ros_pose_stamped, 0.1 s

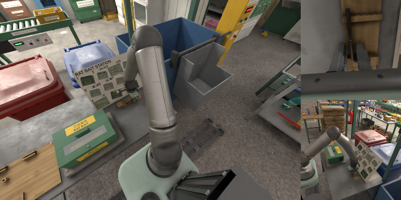R 498 -89 12, 0 0 -100, 100 1 0, 20. Base. Camera -7 107 722, 48 -34 -80, -58 -82 0
pose: {position: {x: 0.4982, y: -0.0891, z: 0.0121}, orientation: {x: 0.705, y: 0.709, z: 0.001, w: 0.002}}
gripper: {position: 0.0196}
base: {forward: 0.0000, left: 0.0000, turn_left: 0.000}

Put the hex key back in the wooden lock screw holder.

pose: {position: {x: 0.4971, y: -0.0889, z: 0.0281}, orientation: {x: 0.706, y: 0.709, z: 0.001, w: 0.002}}
gripper: {position: 0.0246}
